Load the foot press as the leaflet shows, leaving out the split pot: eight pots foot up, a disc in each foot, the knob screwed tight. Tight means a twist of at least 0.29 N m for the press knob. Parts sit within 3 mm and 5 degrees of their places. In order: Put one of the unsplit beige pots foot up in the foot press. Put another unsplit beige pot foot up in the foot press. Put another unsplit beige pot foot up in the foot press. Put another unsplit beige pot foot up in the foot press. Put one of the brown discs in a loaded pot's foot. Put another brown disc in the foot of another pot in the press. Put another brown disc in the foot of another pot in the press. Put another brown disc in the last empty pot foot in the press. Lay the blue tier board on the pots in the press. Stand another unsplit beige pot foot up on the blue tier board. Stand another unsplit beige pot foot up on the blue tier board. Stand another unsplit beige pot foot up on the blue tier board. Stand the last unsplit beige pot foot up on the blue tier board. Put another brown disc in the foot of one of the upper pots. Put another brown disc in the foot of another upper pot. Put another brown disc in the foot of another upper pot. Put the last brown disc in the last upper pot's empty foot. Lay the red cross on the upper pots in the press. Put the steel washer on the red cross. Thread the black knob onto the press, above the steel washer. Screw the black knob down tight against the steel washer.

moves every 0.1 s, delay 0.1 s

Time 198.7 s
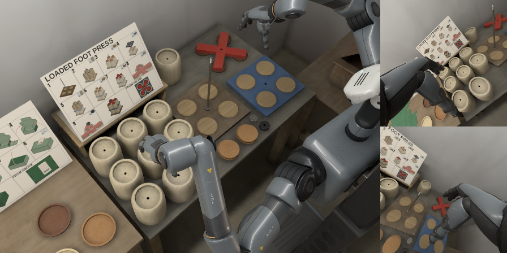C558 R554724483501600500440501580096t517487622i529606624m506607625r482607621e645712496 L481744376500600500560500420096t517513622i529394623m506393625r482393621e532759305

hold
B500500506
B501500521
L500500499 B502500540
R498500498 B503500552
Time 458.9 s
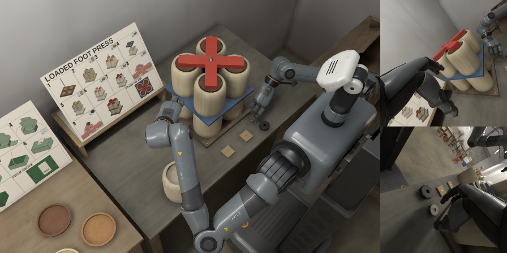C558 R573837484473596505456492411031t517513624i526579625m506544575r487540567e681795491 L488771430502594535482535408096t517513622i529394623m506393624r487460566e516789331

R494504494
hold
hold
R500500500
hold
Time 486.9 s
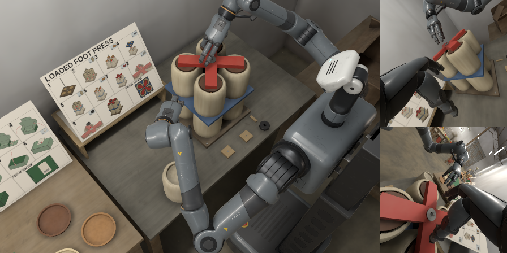C558 R519752491473596504457492410096t517487622i529606623m506607624r487540567e614755519 L488771430502594535482535408096t517513622i529394623m506393624r487460566e516789331

R516499511t500514502i499493501m500492500
R526500518t500517501i499488501m500488500
R534501523t500513500i499489500m500488500
R540502527500500498500t500504500i499492499m500488500
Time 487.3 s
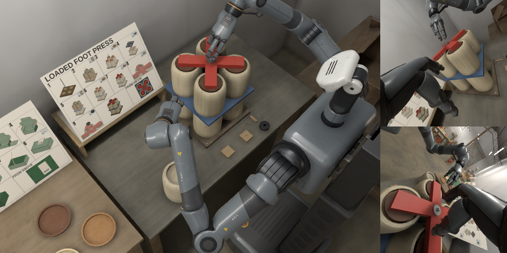C558 R527752497472596504457492410077t517503624i528595626m506597624r487540567e619756520 L488771430502594535482535408096t517513622i529394623m506393624r487460566e516789331

R544504528500499497500t500502500i500498499m500495500
R546506528499498496500i500496500m500495500
R547509526499498495500t500505500i500499500m500500501
R545515522499498495500t500508500i500499500m500498500r500500497e538503499
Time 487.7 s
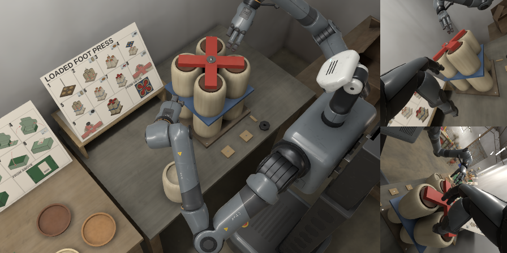C558 R546754509476597503457492410066t517506623i527589625m506589624r487540567e635759523 L488771430502594535482535408096t517513622i529394623m506393624r487460566e516789331

R543520516499498495500t500501500m500499500r500500501
R540527508500498495500t500497500i500498500r500500501
R536534499500498495500
R532540491499498494500
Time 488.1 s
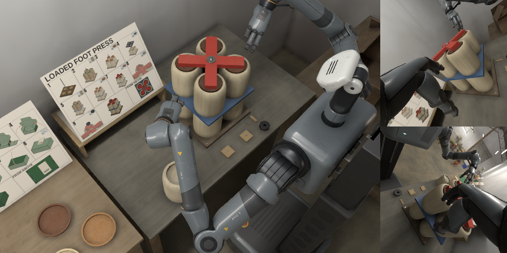C558 R564764515481598502460495409063t517508624i527588625m506588625r487540567e651762521 L488771430502594535482535408096t517513622i529394623m506393624r487460566e516789331

R529542486499498494500
R525543481499498495500
R522544476499498495500
R517544472499498495500
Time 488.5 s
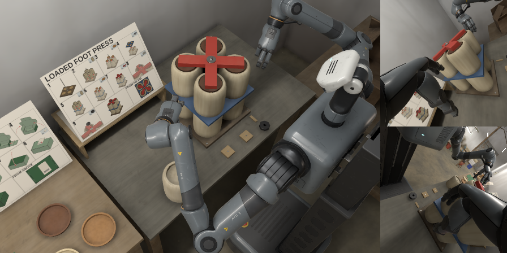C558 R576782508488599501462496408064t517507624i527587625m506588625r487540567e666768516 L488771430502594535482535408096t517513622i529394623m506393624r487460566e516789331

R513544470499498495500
R509543469499497495500
R506543468499497495500
R503543467500498496500
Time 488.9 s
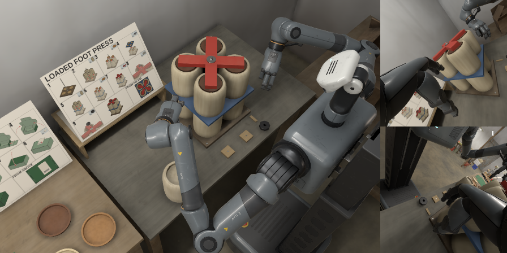C558 R582801495496600500465498406064t517507624i527587625m506588625r487540567e674773510 L488770430502594535482535408096t517513622i529394623m506393624r487460566e516789331

R502543466500499497500
R501543466499499498500
R501542467
R500538470
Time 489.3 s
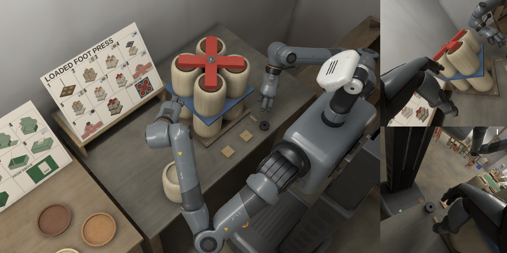C558 R583820480500600499466499406064t517507624i527587625m506588625r487540567e675780507 L488770430502594535482535408096t517513622i529394623m506393624r487460566e516789331

R499532474
R499523480
R499515487
R500508493
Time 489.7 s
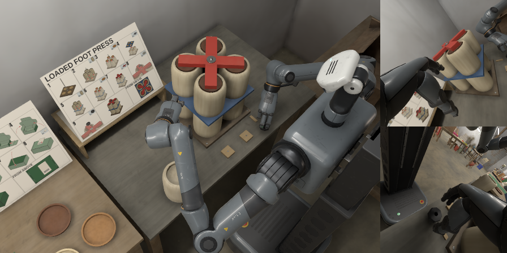C558 R583833470500600499466499406064t517507624i527587625m506588625r487540567e676786503 L488770430502594535482535408096t517513622i529394623m506393624r487460566e516789331

hold
R500501500
hold
R500500500
hold
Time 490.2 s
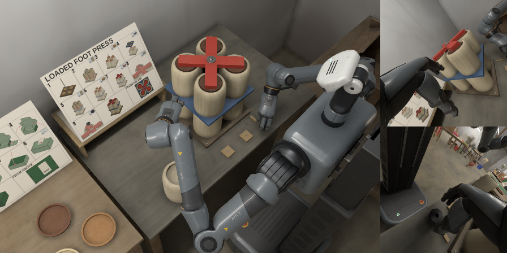C558 R582834469500600499466499406064t517507624i527587625m506588625r487540567e676787502 L488771430502594535482535408096t517513622i529394623m506393624r487460566e516789331

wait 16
R500507500501502500500
R499514501501504500500
R499516501500504501500
R500515500
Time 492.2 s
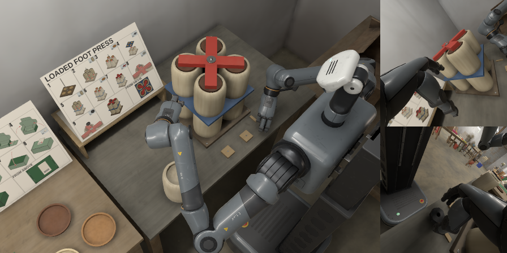C558 R582837469500600500464500407064t517507624i527587625m506588625r487540567e676788501 L488771430502594535482535408096t517513622i529394623m506393624r487460566e516789331

R500514500500501500500
R500511500
hold
R500501500
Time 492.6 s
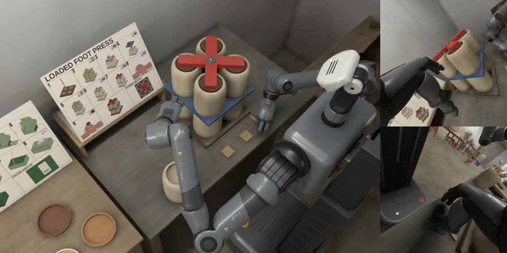C558 R582843469500600499462499408064t517507624i527587625m506588625r487540567e677789500 L488771430502594535482535408096t517513622i529394623m506393624r487460566e516789331

R500500500
Rt500506500i500495500m500494500
Rt500511500i499489500m500489500
Rt500512500i499489500m500488500
Rt500511500i499489500m500489500
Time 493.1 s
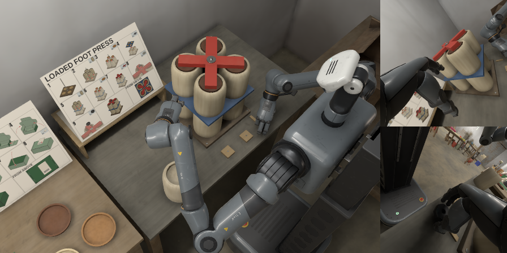C558 R582844469500600500462499408054t517512624i527582625m506582625r487540567e677790500 L488771430502594535482535408096t517513622i529394623m506393624r487460566e516789331

Rt500503500i500498500m500498500
Rt501508498i500497499m500497498r500500497
Rt501516497i500494499m500494498
Rt501517497i499492499m500492498r500500497
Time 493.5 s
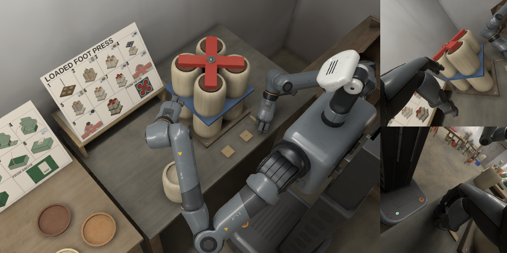C558 R582844469500600500462499408041t517518624i526576625m506576625r487540566e677790500 L488771430502594535482535408096t517513622i529394623m506393624r487460566e516789331

Rt501517497i499490498m500490498r500500497
Rt502517497i499489498r500500497
Rr500500497
Rt502518496r500500497
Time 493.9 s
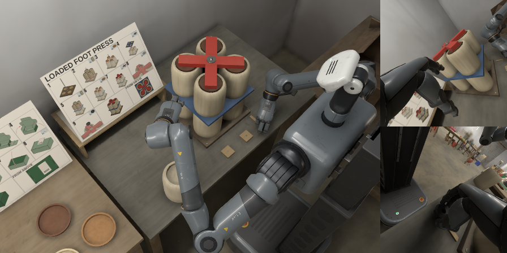C558 R582844469500600500462499408039t516519623i526575625m506575624r487540562e677790500 L488771430502594535482535408096t517513622i529394623m506393624r487460566e516789331

hold
Rr500501497
hold
hold
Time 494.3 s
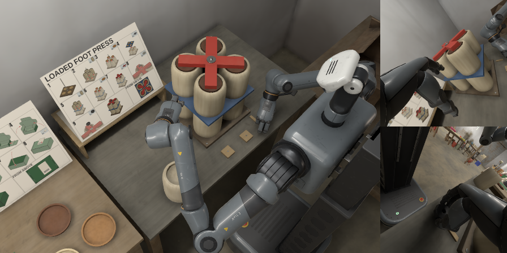C558 R582844469500600500462499408039t517519623i526575625m506574624r487541559e677790500 L488771430502594535482535408096t517513622i529394623m506393624r487460566e516789331

R500497500r500501499 L500498500
R500491500e500490501 L500491500e500491500
R500483500e500481501 L500483500e501483500
R500477500e500476501 L500477500e500477500
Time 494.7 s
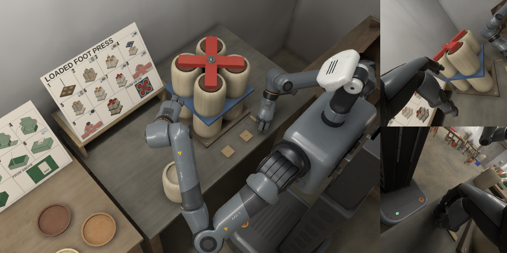C558 R582842469500600499462499408039t517519623i526575625m506574624r487542557e677788500 L488769430502594535482535408096t517513622i529394623m506393624r487460566e516787331

R500473500e501476501 L501473500e498476501
R500474500e501477501 L500474500e498476501
R500477500e501478500 L500477500e499478500
R500479500e500479500 L500479500e500479500
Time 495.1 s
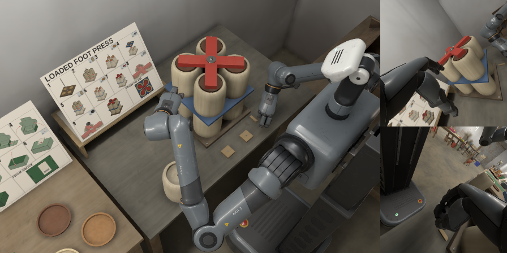C558 R582831469499600500462499408039t517519623i526575625m506574624r487542557e677778500 L488758430502594535482535408096t517513622i529394623m506393624r487460566e515777332

R500480500e500479500 L501479500e501479500
R500481500e500479499 L501481500e502480499
R500485500e500481498 L500486500e503482498
L500493500
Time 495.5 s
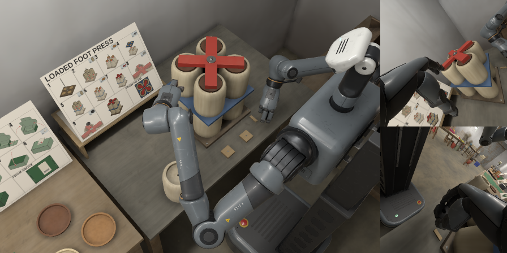C558 R582822469500600500462499408039t517519623i526575625m506574624r487542557e677768500 L488749430502594535482535408096t517513622i529394623m506393624r487460566e515768332

hold
R500499500
L499499500
hold
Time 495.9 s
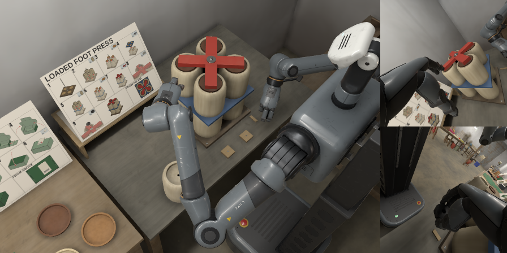C558 R582820469500600499462499408039t517519623i526575625m506574624r487542557e677766500 L488747430502594535482535408096t517513622i529394623m506393624r487460566e516765331

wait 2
R500500500
hold
R500497505 L500500503499502500500
R500492512 L500501507497505500500
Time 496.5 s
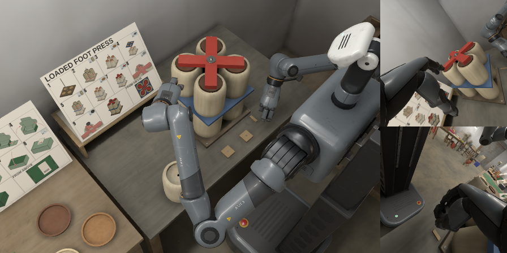C558 R582820469500600499462499408039t517519623i526575625m506574624r487542557e677766500 L488747430502594535482535408096t517513622i529394623m506393624r487460566e516765331

R499487521 L499502512494508500500
R499483528500499500500 L498502517492510501500
R498477535500498500500 L498502519492512501500
R497472538500497500500 L499502518492512501500
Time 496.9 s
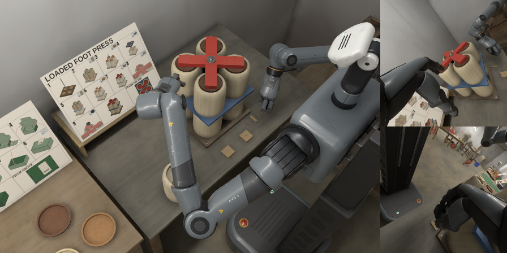C558 R582814479499600500462499407039t517519623i526575625m506574624r487542557e677762503 L487748435506597525469526408096t517513622i529394623m506393624r487460566e509760336

R497467536500496500500 L499501514493509501500
R497463532500496499500 L499501509496506500500
R495459527500496499500 L500501504498503500500
R493456523500496500500 L500500501
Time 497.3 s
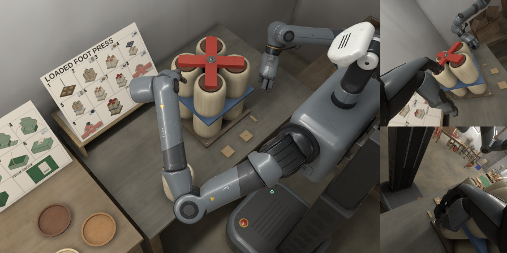C558 R580799495499600500468499405039t517519623i526575625m506574624r487542557e673756508 L487749441508598516458518411096t517513622i529394623m506393624r487460566e502754344

R492456522500496500500 L500499500
R491456522500496499500
R490457521500496499500
R488459519500497500500
